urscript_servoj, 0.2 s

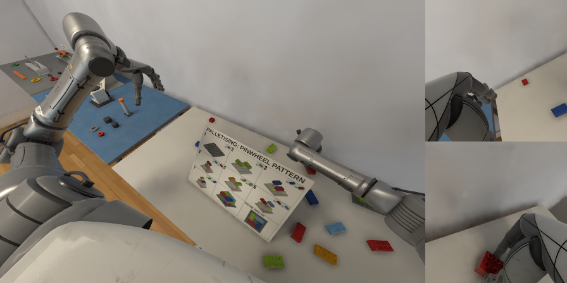R joints 54 36 -70 82 36 -100 129, 701 -266 24, 0 -1 -100, 30 -95 1, 12, tips 15 31 133, 16 72 135, 7 47 76, -11 44 68. L joints 13 70 20 133 71 -99 38, 495 459 366, 0 0 -100, -100 0 0, 104, tips 9 10 133, 25 -112 135, 7 -113 135, -11 -113 131. Torso joints 727. Base. Camera 127 33 664, 61 27 -75, 40 -91 0
servoj([0.9393, 0.6216, -1.2278, 1.4247, 0.6223, -1.7493, 2.2550]) # right
rq_move(225) # right
set_thumb([0.015, 0.031, 0.133]) # right
set_index([0.016, 0.072, 0.135]) # right
set_middle([0.007, 0.047, 0.076]) # right
set_ring([-0.011, 0.044, 0.068]) # right
servoj([0.2263, 1.2229, 0.3457, 2.3285, 1.2396, -1.7287, 0.6574]) # left
rq_move(0) # left
set_thumb([0.009, 0.010, 0.133]) # left
set_index([0.025, -0.112, 0.135]) # left
set_middle([0.007, -0.113, 0.135]) # left
set_ring([-0.011, -0.113, 0.131]) # left
set_torso([0.727])
set_base([0.000, 0.000, 0.0000])

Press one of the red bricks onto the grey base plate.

servoj([0.9535, 0.6648, -1.2232, 1.4891, 0.6402, -1.7546, 2.2243]) # right
rq_move(255) # right
set_thumb([0.019, 0.068, 0.118]) # right
set_index([0.022, 0.037, 0.120]) # right
set_middle([0.007, 0.047, 0.073]) # right
set_ring([-0.011, 0.044, 0.065]) # right
servoj([0.2236, 1.2213, 0.3458, 2.3304, 1.2372, -1.7278, 0.6574]) # left
set_torso([0.729])
